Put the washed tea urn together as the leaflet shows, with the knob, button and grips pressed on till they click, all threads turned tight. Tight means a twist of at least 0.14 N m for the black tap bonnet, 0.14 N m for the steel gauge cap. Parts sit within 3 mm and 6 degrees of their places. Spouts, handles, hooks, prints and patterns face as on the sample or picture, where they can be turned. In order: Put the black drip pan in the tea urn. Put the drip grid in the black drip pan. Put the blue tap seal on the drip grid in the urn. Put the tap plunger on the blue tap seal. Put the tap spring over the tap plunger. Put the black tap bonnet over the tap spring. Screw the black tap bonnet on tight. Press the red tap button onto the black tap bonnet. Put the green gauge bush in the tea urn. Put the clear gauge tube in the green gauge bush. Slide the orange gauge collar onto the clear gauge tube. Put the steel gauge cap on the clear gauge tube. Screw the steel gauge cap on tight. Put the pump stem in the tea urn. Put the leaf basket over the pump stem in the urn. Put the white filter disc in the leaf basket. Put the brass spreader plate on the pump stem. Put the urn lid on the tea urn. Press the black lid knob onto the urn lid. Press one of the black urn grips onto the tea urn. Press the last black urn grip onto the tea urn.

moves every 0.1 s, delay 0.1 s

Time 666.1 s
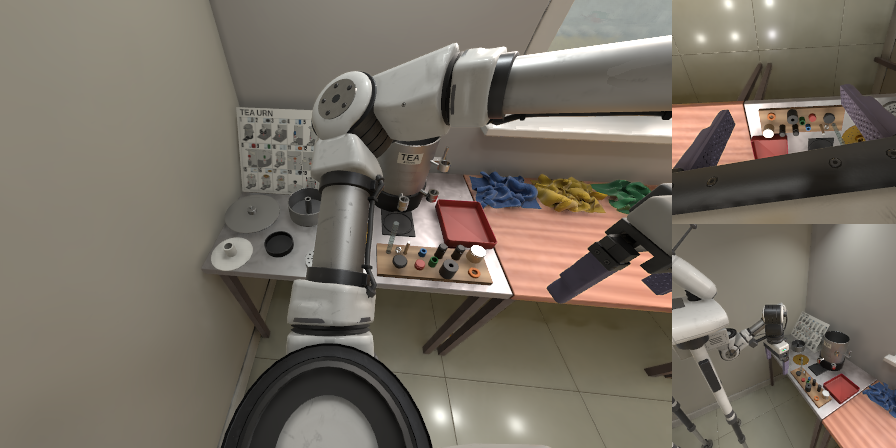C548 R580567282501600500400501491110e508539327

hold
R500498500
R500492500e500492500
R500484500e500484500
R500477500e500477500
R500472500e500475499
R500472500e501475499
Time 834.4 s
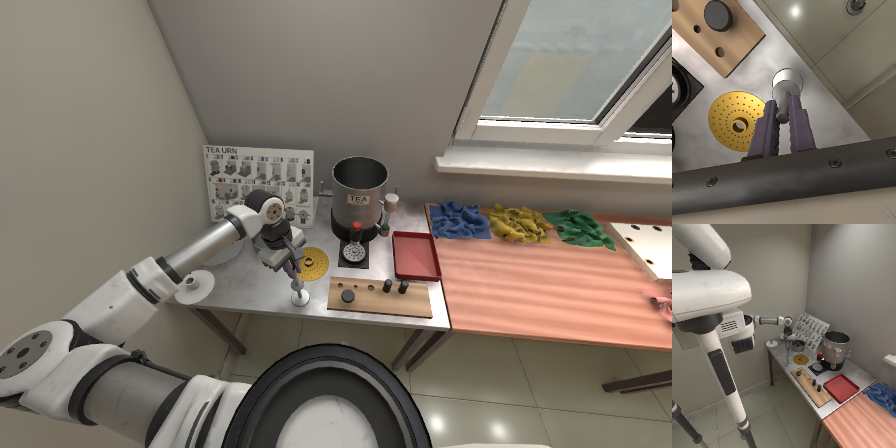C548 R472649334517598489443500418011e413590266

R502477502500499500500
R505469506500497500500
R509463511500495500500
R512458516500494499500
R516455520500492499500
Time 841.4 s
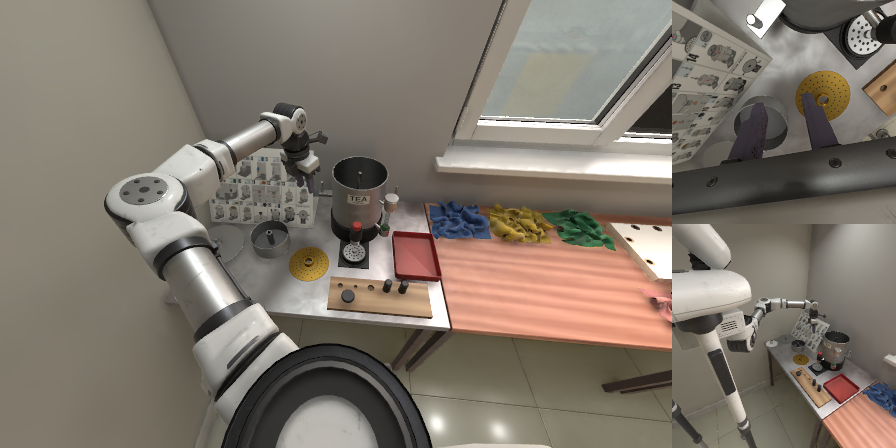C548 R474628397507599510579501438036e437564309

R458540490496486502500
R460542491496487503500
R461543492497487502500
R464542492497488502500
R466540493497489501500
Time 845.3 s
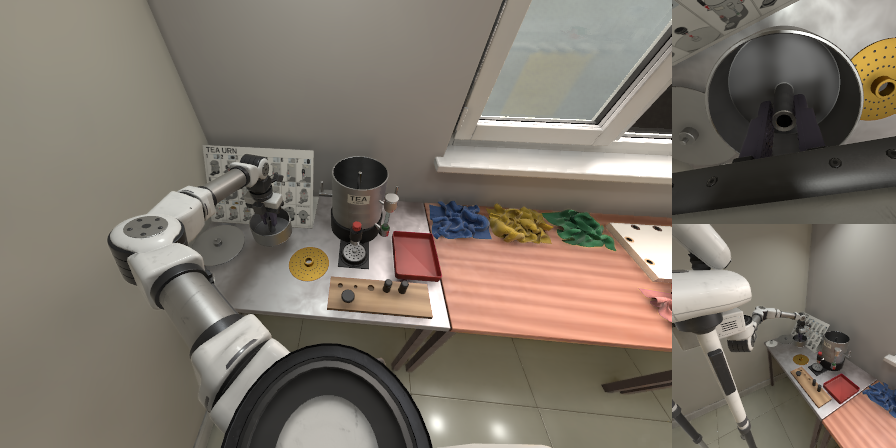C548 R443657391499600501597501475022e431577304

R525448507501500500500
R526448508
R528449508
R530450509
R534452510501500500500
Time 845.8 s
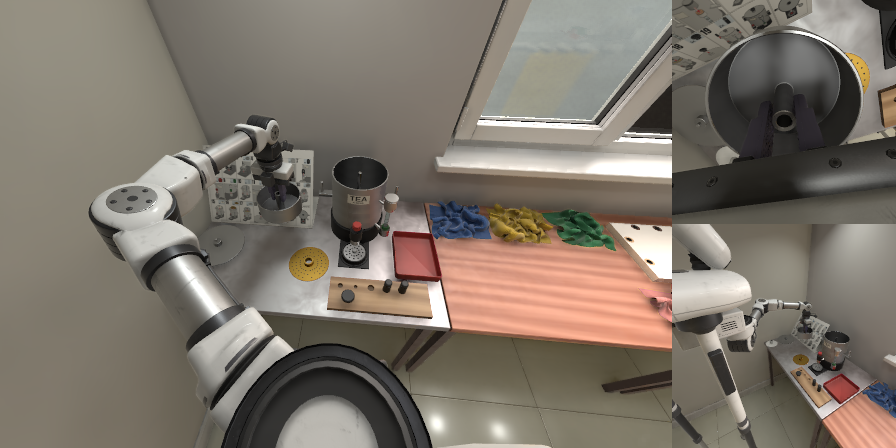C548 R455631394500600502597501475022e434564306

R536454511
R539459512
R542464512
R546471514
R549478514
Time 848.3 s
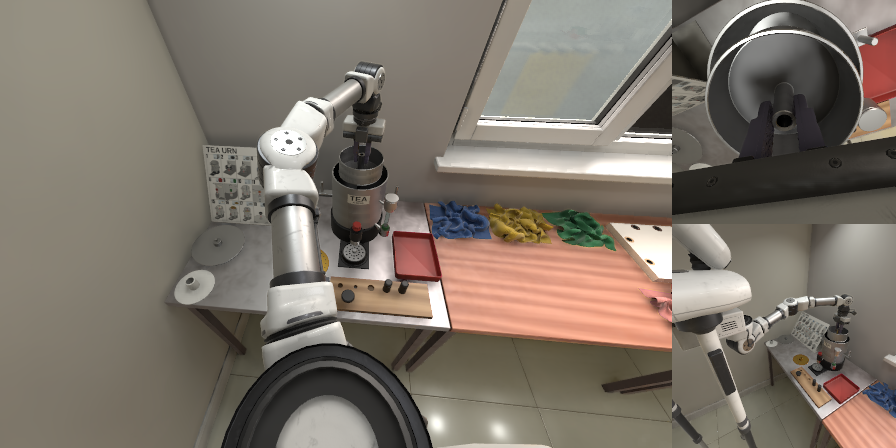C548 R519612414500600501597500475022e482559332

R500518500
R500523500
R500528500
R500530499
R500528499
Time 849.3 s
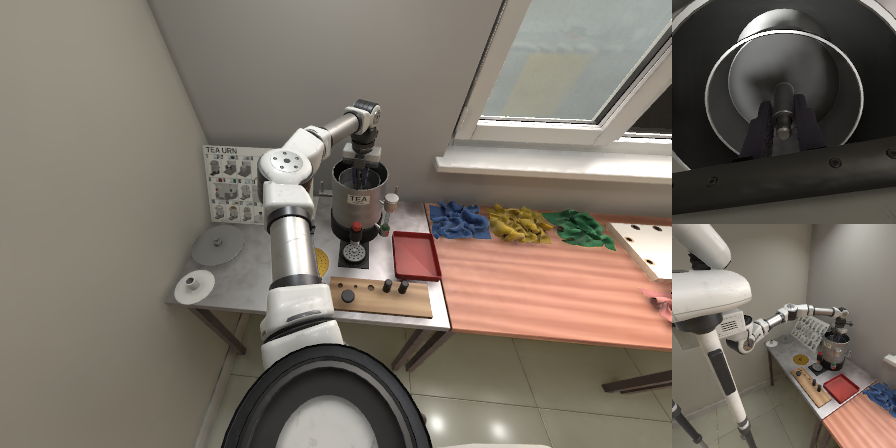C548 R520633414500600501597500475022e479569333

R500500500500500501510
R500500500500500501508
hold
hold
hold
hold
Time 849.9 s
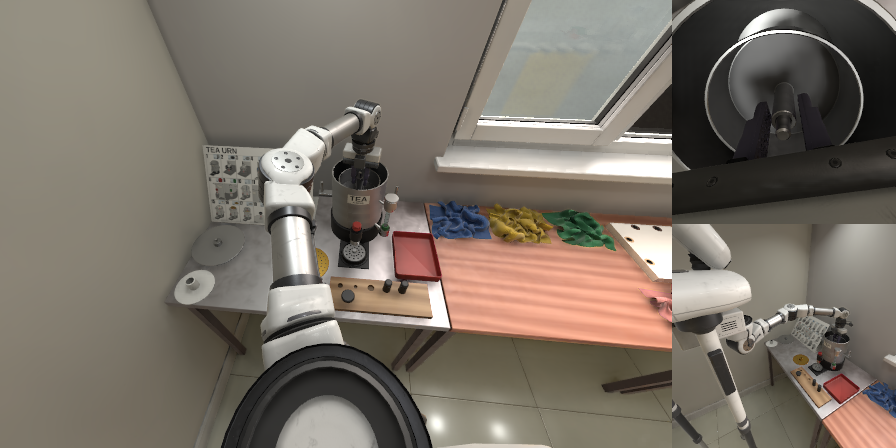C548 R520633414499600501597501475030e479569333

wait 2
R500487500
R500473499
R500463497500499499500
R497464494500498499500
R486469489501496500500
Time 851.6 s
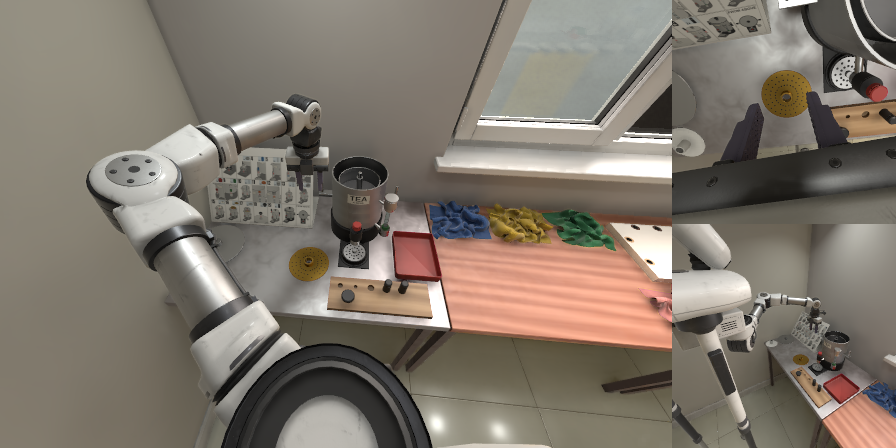C548 R478621390499600507600501502046e439555308

R451523476501490500500
R451524476501490500500
R452524477501490500500
R452524477501490500500
R452525478501490500500
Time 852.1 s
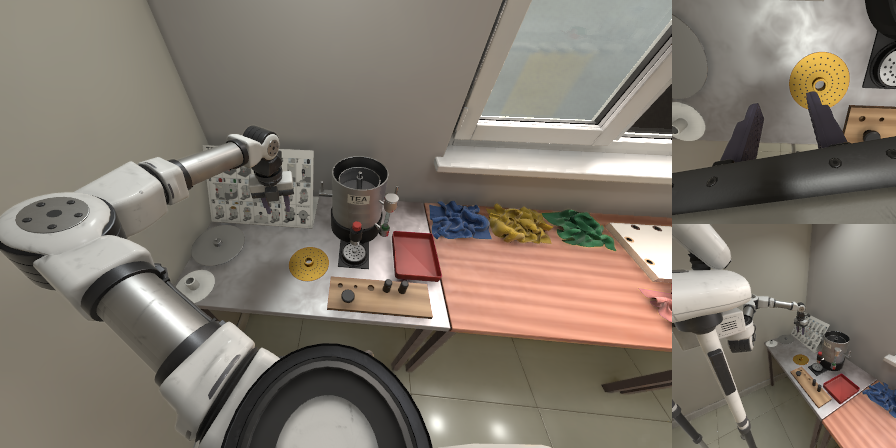C548 R454633377498600508598501519046e425558291

R451526477501490501500
R452526478501490501500
R452526477501491501500
R452526478501491500500
R452527478501491500500
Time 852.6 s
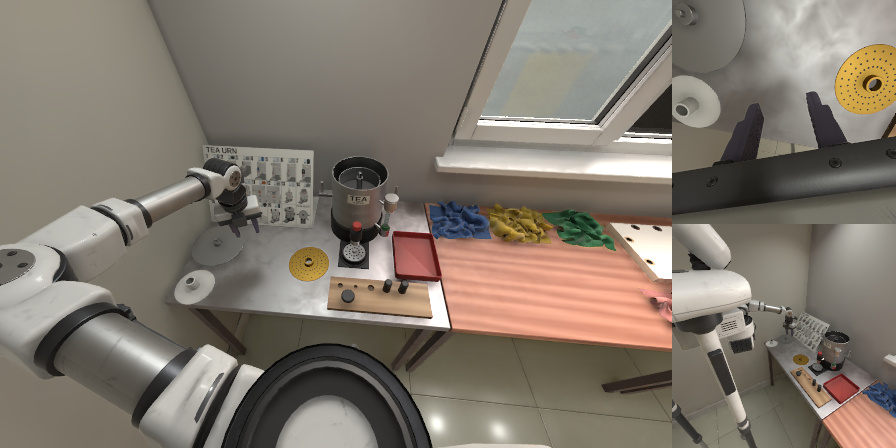C548 R430646366495599510594501535046e417563277

R452526478501491501500
R452527478501492501500
R452527478501492501500
R452527479501492501500
R453527479501493501500
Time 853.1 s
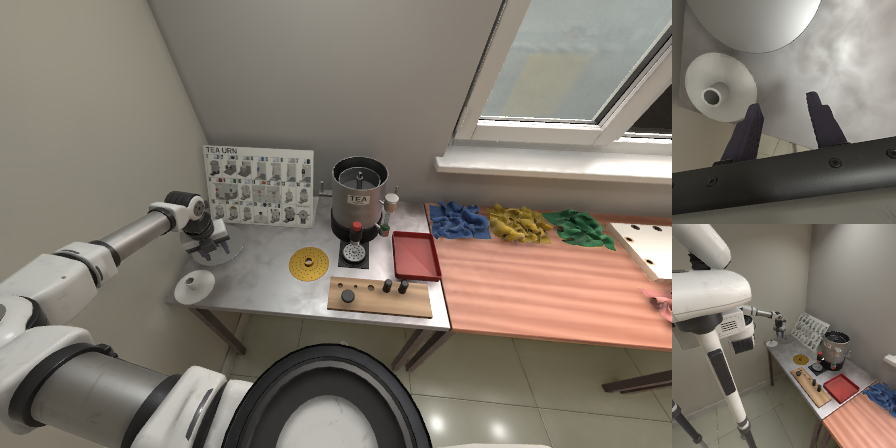C548 R406659354493599511587501549046e412570265

R455526479501493500500
R457525480501494500500
R462522483501495501500
R469518486
R482510492500498501500
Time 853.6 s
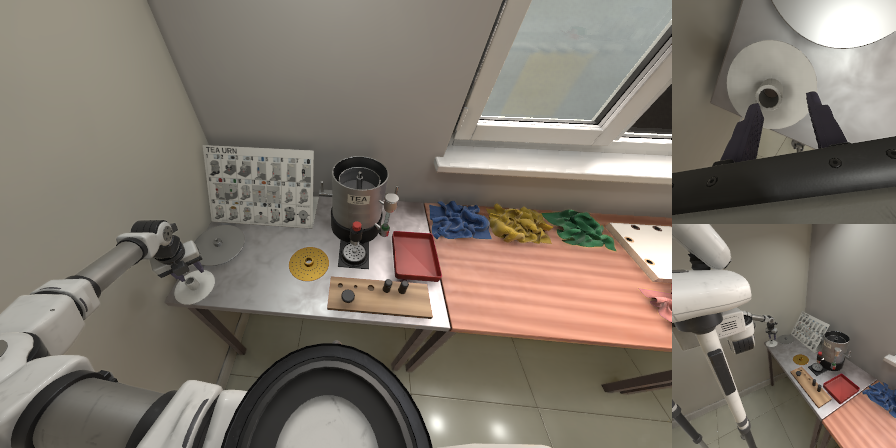C548 R385672344491599511582501557046e411578258

R493503497
R500500500
hold
hold
R500508501
R501516502500501500500
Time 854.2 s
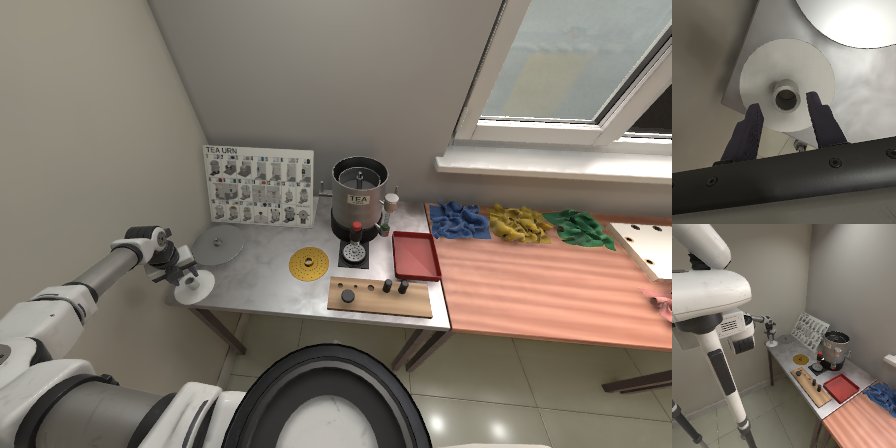C548 R382673343491599511581501558046e411580257

R501520502
R500517501501500500495
R500511500
R500506499500500500500
R500501500500500500495
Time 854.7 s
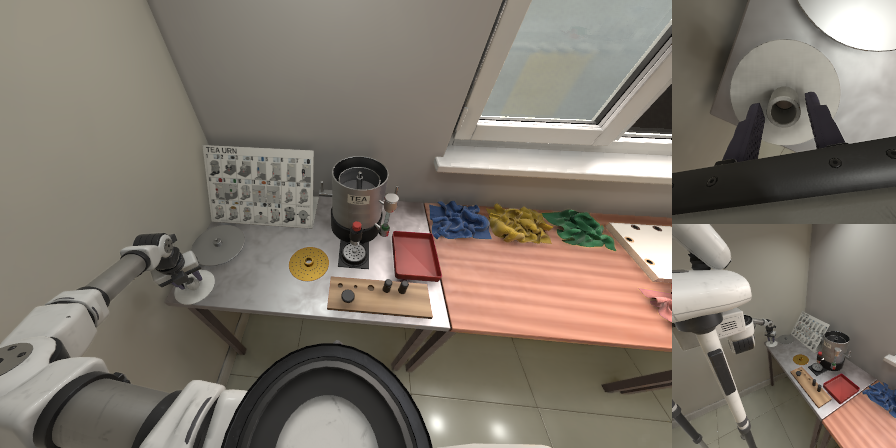C548 R382681343491599512581500558041e411585259

hold
R500499500500500500495
hold
R500500500500500500495
hold
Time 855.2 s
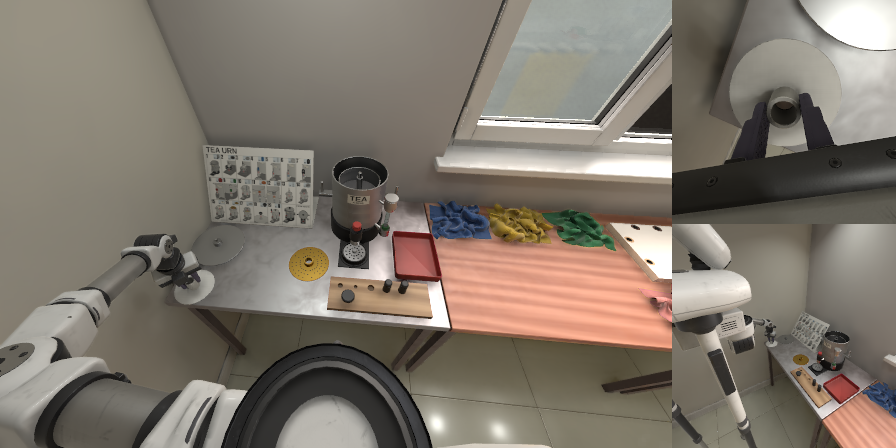C548 R382681343491599511582501558032e411585259

R500500500
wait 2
R500491500
R501481501
R509471504
R519468508500501500500
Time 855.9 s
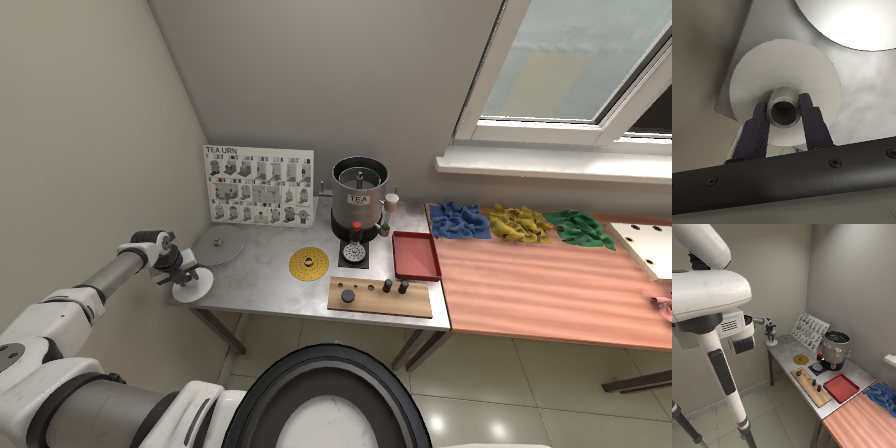C548 R382677343491599512581501558031e411583258

R529465513
R535465516
R541465518500502499500
R543465520
R544466521499502499500
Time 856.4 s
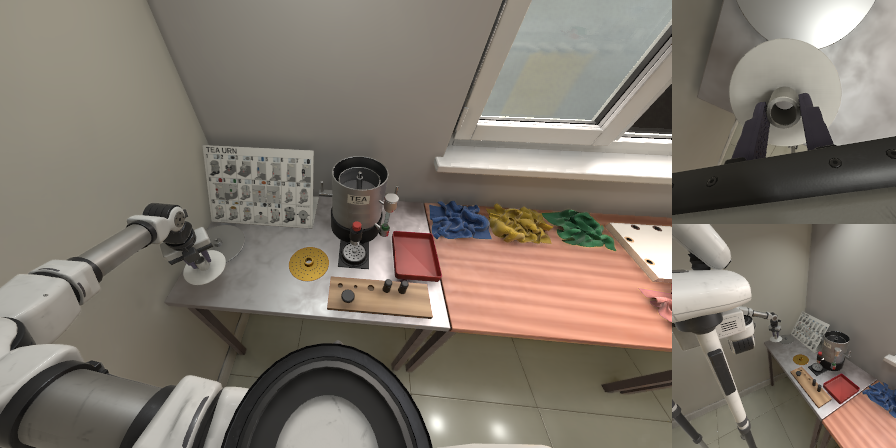C548 R398659351491599512583500556031e411571259

R544467522499502500500
R545469521
R546469522500502500500
R546470522
R545470523500502500500
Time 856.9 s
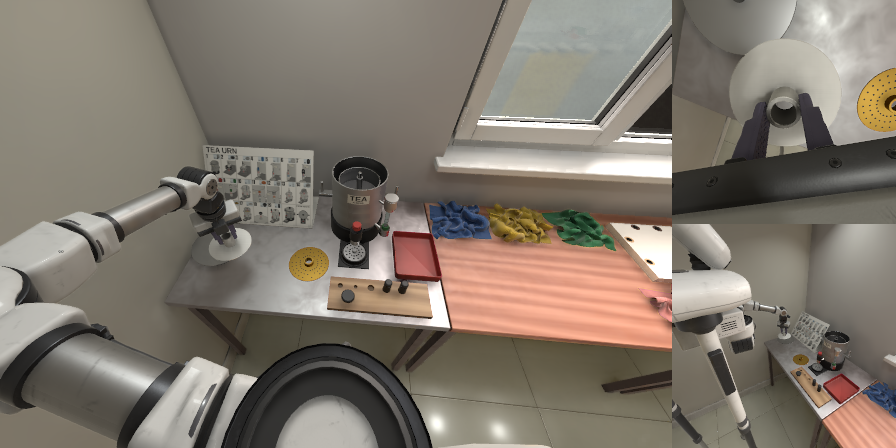C548 R421643362492599512584501554031e415561268

R546472523500502499500
R546472523500502499500
R547473523500502500500
R546472524500502500500
R547473524500502500500
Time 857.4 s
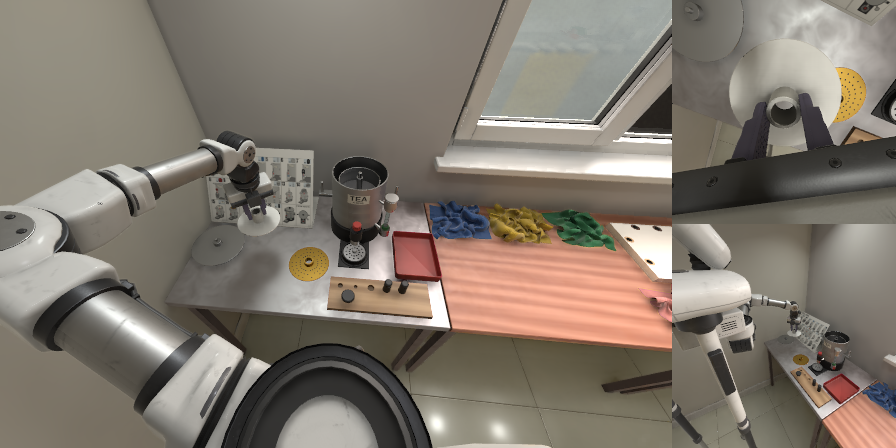C548 R444629374492599512586501551031e421553281

R547474524500502500500
R548476524500502500500
R549477525500502500500e521503533
R549478525500502500500e521511534
R549480525
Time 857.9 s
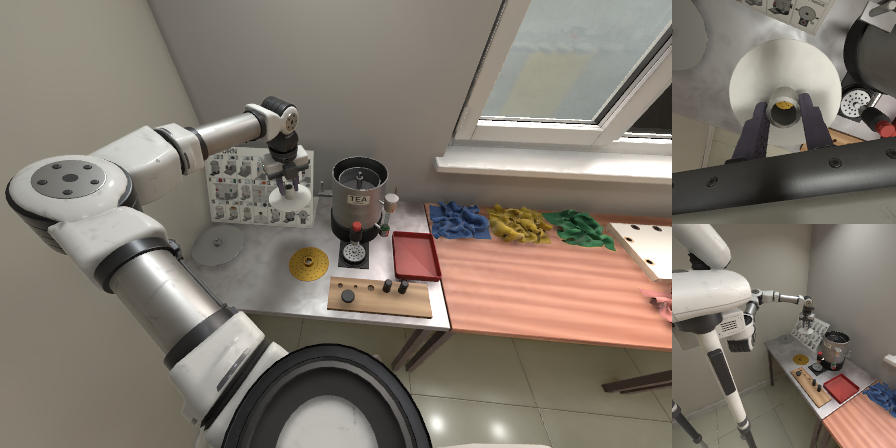C548 R468617386493599512588500548031e432550297

R549483526500502500500
R551484526501502500500
R552488527501502500500
R551491527
R550496526500502500500
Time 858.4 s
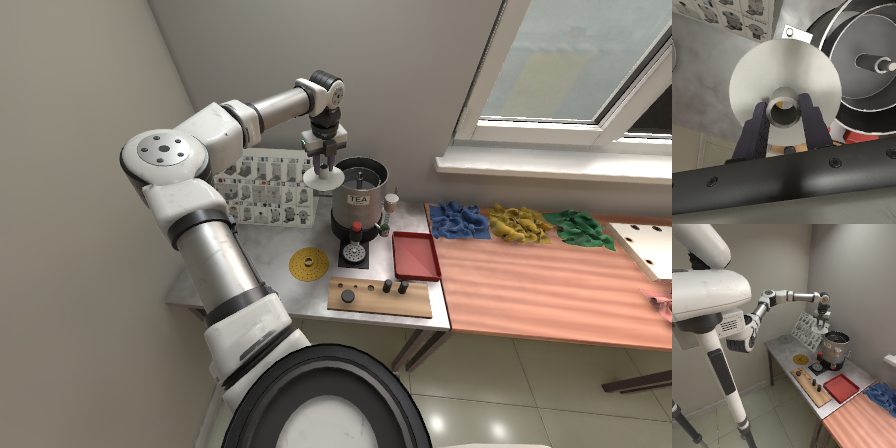C548 R493609400493599512589500545031e448551314

R548499525
R545504523
R539509520501501500500
R531515516
R522516512501501500500
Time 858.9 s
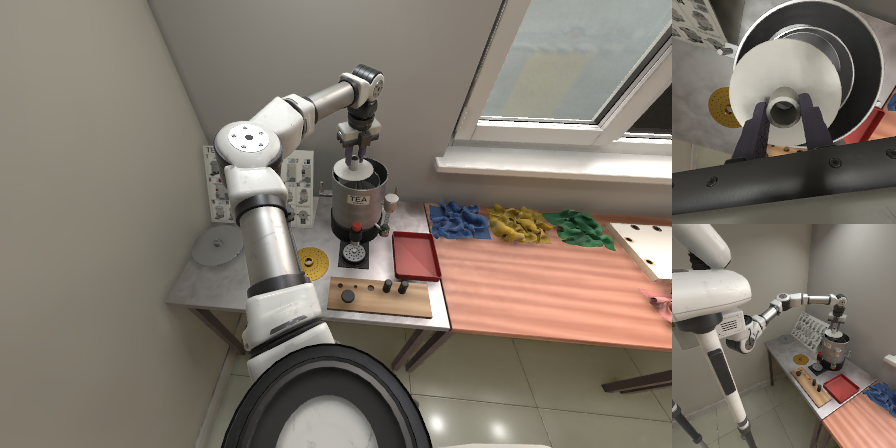C548 R515611411494599513590500543031e469554327

R512511507
R504505503
R500500500
hold
hold
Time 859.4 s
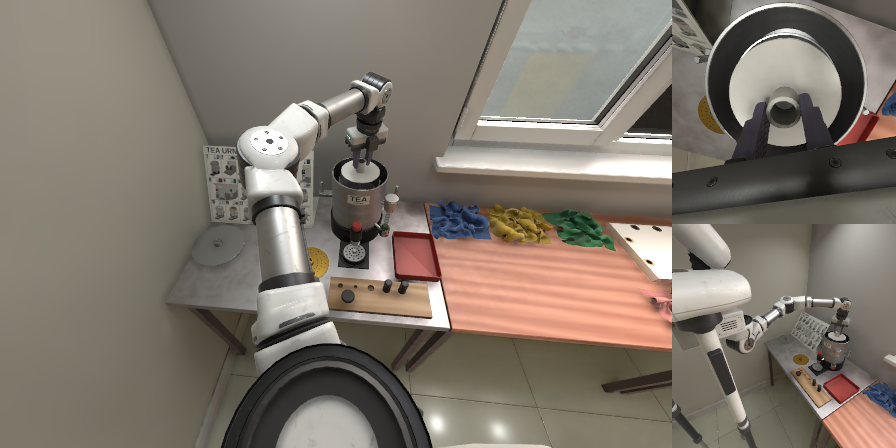C548 R520614414494599513590500543031e475558330

R500506501
R500512501
R500516500
R500514500
R499511500
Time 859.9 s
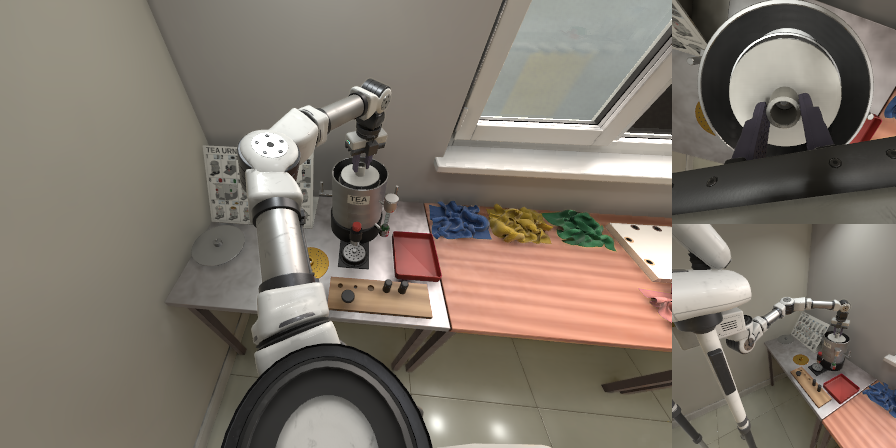C548 R520619414494599513590500543031e475559330

R500509500
R500509500
R500511500
R500515500
R500520500
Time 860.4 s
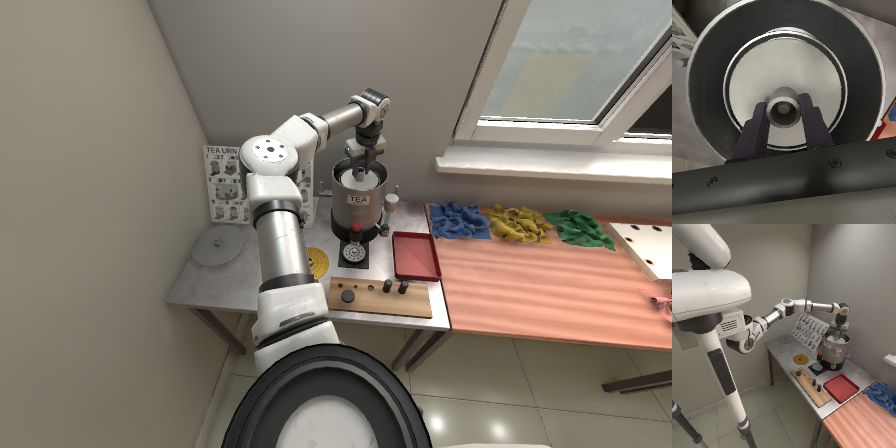C548 R519624414494599513590500543031e474562331

R500523500
R500524500
R500522499
R500518500
R500510500
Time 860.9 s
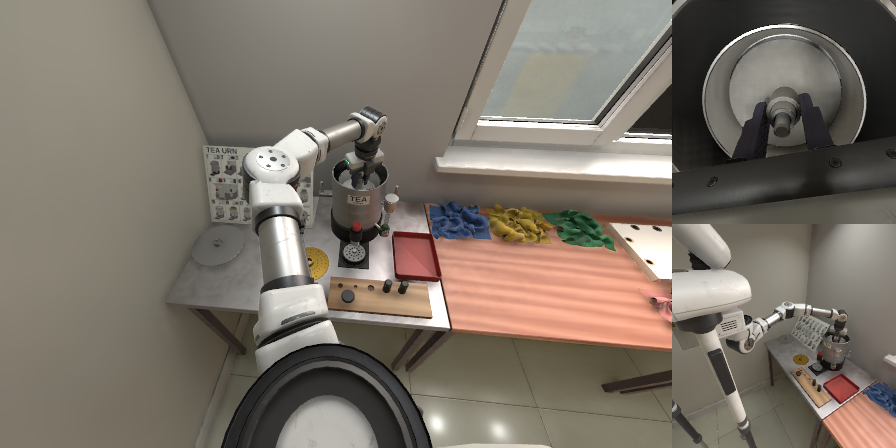C548 R519635414494599513590500543031e474567332

hold
hold
R500500500500500500510
R500500500500500500509
hold
hold
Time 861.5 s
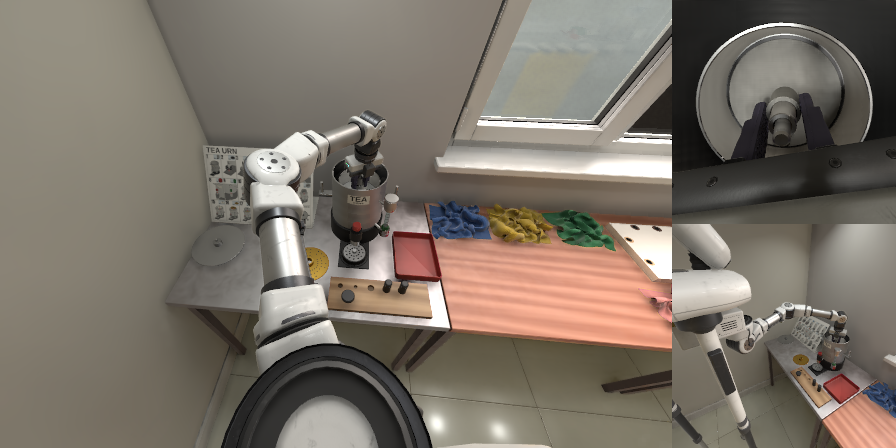C548 R519637414494599513590500543039e474568332

hold
hold
R500483500
R500466499
R501453498
R501453494500501500500
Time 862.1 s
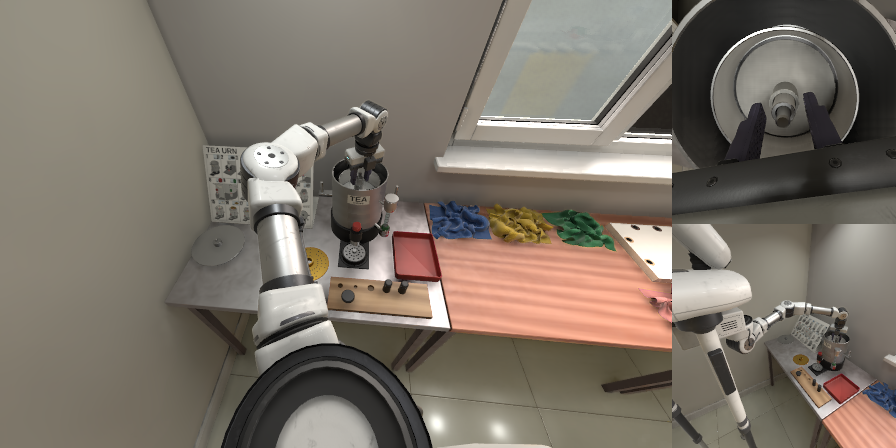C548 R519628414494599513590500543040e474565331

R495458485500502500500
R487468475500502500508
R477480465499502500500
R472490459
R467502456498502499500
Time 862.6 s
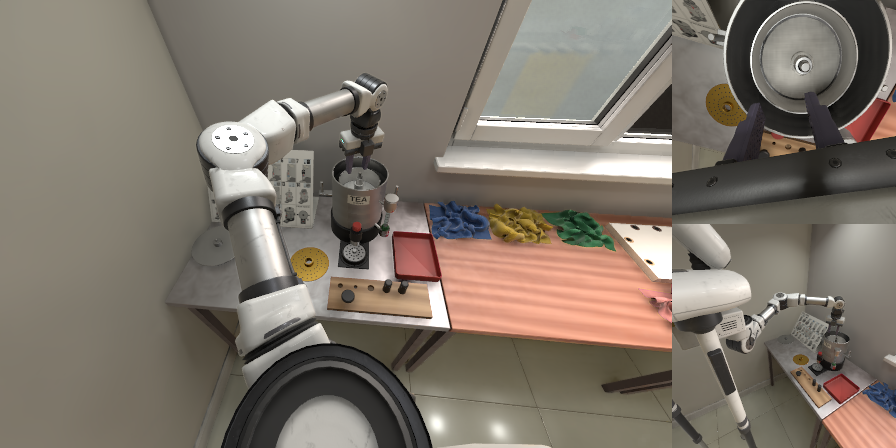C548 R514612403494599514592500540048e465554325

R466512456
R465522458498501499500
R466530462497500499500
R469538467497500499500
R472544473497500499500
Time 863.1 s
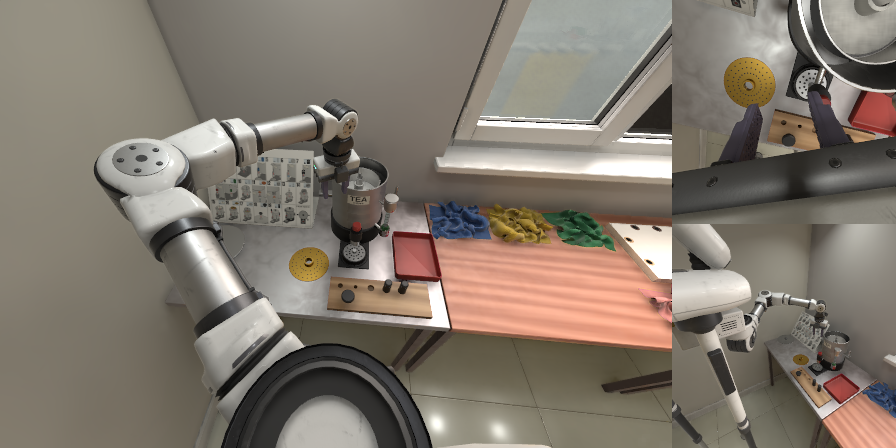C548 R497621382496599511592500539048e443552310

R475549478497500499500
R477552482496499499500
R479554486496498499500
R481555488497498499500
R482555490498499499500
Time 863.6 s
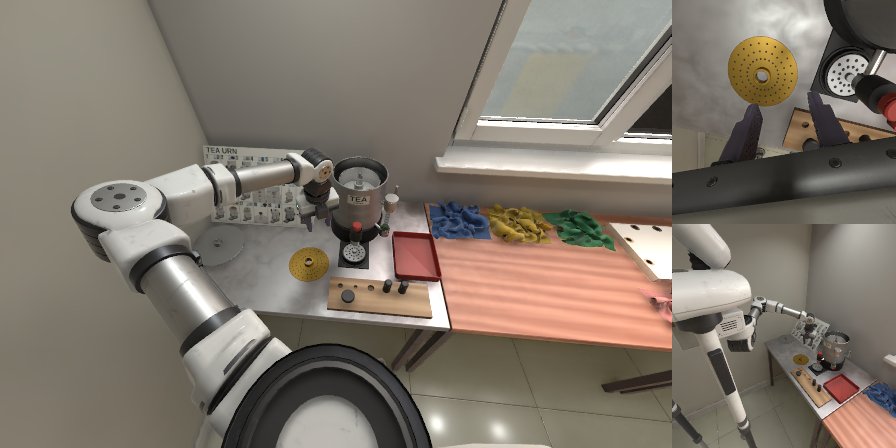C548 R486646372497600505592500540048e432562303

R483555491498499499500
R484553493497499499500
R485550494498498499500
R488543495498499499500
R490534496499499499500
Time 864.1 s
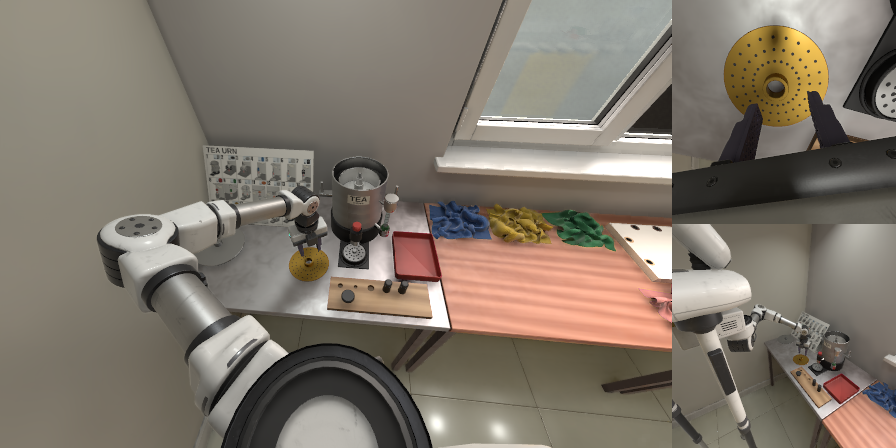C548 R477673368499600501591500542048e429577302

R495520498
hold
hold
hold
hold
R500507500
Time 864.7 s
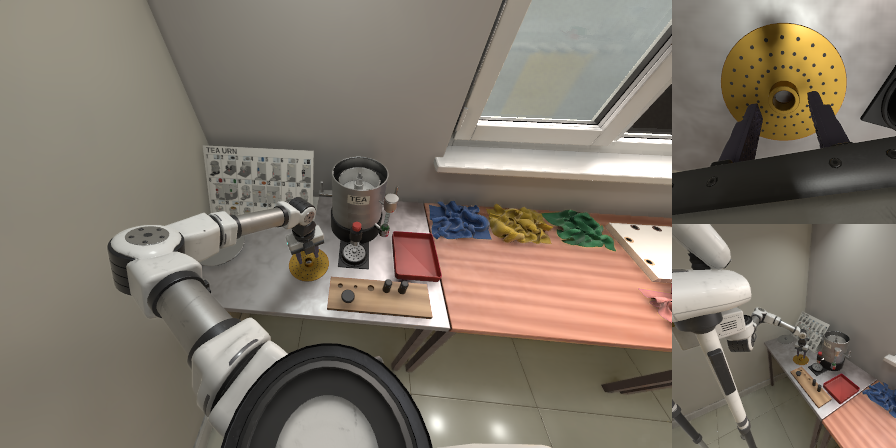C548 R476680368500600501591500543048e429582301

R499513500
R500517500
R500514500500500500494
R500509500
R500504500
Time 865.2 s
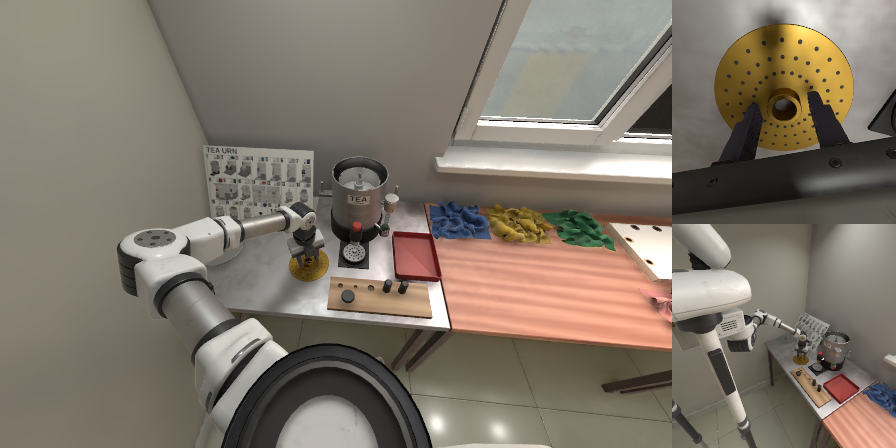C548 R476685367500600500591500542048e430585302

R500502500500500500494
hold
R500500500500500500494
hold
R500499500500500500494
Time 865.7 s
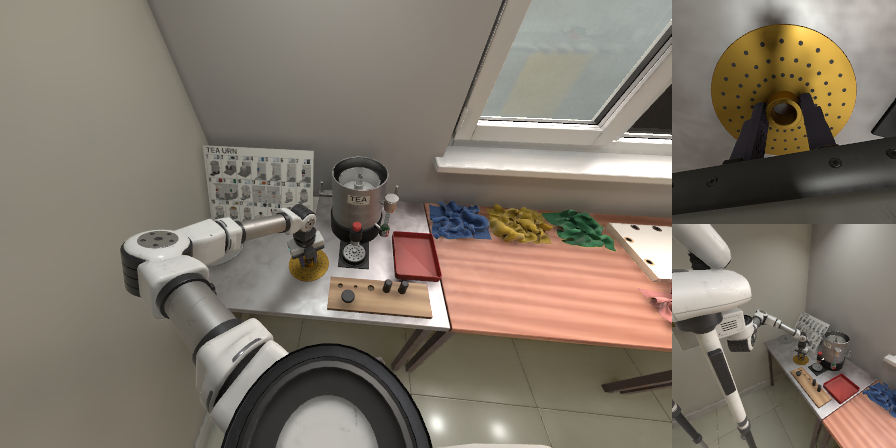C548 R476686367500600500591500542033e430586302

hold
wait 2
R500486500
R500471500
R501456501e494477494
R503449503e497474496
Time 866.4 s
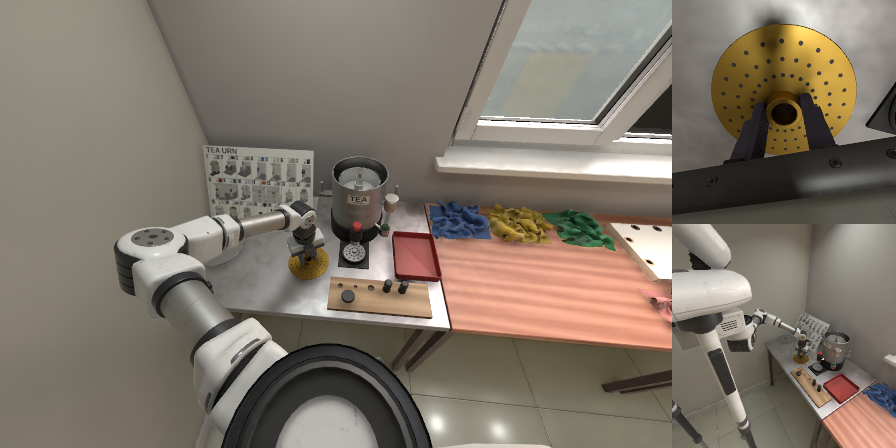C548 R476681367500600501591500542033e429583301

R505444505501500501500e498471496
R506442506e501468498
R507442506
R508441508501500500500
R510443510
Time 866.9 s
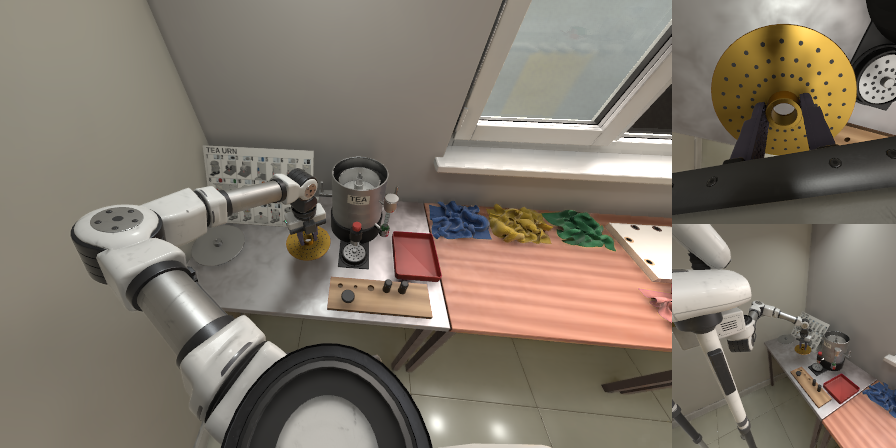C548 R478654370499600502591500542033e428568299

R512444512501500501500
R515445515501500501500
R518448518
R523452524
R527458529
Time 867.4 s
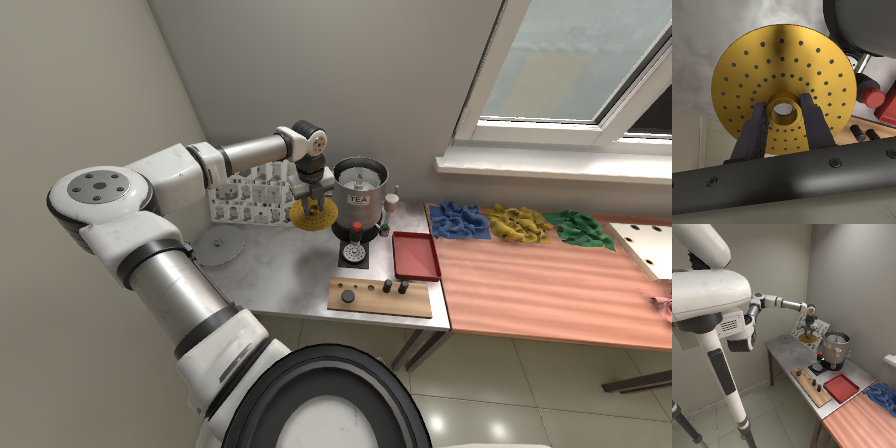C548 R485626376498600504591500543033e434555302

R533466534
R536476538500500500500
R539485541499500499500
R539493542
R538501541499500499500
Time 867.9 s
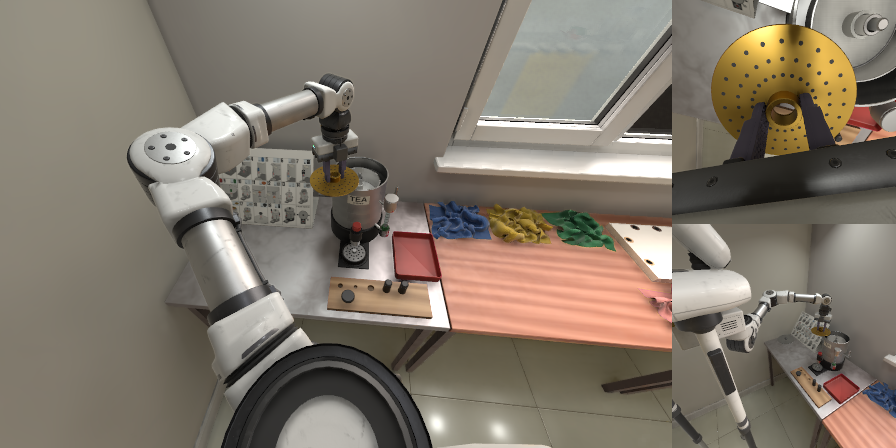C548 R501610393499600502591500542033e452551317

R536507539
R531513534
R525517528500499500500
R515520519
R508521511
